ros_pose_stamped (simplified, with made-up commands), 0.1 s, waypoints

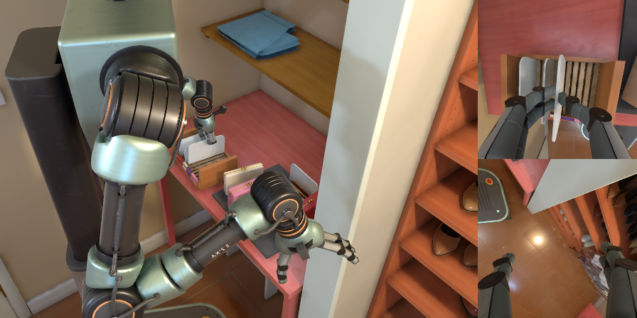R 362 -265 398, 41 0 -91, 91 -5 40, 126, tips 0 -75 146, 12 74 147, -12 74 147. L 225 498 127, 7 23 -97, 36 -91 -19, 0, tips 0 8 145, 12 -8 146, -12 -8 146. Base. Camera 112 -795 1185, 13 74 -66, 99 -17 0
right_pose: {position: {x: 0.3619, y: -0.2653, z: 0.3981}, orientation: {x: 0.708, y: 0.675, z: 0.150, w: 0.143}}
right_gripper: {position: 0.1261}
right_thumb: {thumb_x: 0.0000, thumb_y: -0.0749, thumb_z: 0.1456}
right_index: {index_x: 0.0115, index_y: 0.0737, index_z: 0.1467}
right_middle: {middle_x: -0.0115, middle_y: 0.0736, middle_z: 0.1467}
left_pose: {position: {x: 0.2247, y: 0.4977, z: 0.1268}, orientation: {x: -0.976, y: -0.180, z: -0.058, w: 0.107}}
left_gripper: {position: 0.0000}
left_thumb: {thumb_x: 0.0000, thumb_y: 0.0080, thumb_z: 0.1446}
left_index: {index_x: 0.0115, index_y: -0.0080, index_z: 0.1457}
left_middle: {middle_x: -0.0115, middle_y: -0.0078, middle_z: 0.1460}
base: {forward: 0.0000, left: 0.0000, turn_left: 0.000}

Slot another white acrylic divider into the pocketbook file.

right_pose: {position: {x: 0.3619, y: -0.2658, z: 0.3977}, orientation: {x: 0.709, y: 0.674, z: 0.153, w: 0.139}}
left_pose: {position: {x: 0.2237, y: 0.4963, z: 0.1193}, orientation: {x: -0.977, y: -0.176, z: -0.059, w: 0.108}}
left_gripper: {position: 0.0004}
left_thumb: {thumb_x: 0.0000, thumb_y: -0.0061, thumb_z: 0.1375}
left_index: {index_x: 0.0115, index_y: 0.0023, index_z: 0.1415}
left_middle: {middle_x: -0.0115, middle_y: 0.0037, middle_z: 0.1410}
base: {forward: 0.0001, left: -0.0001, turn_left: 0.000}
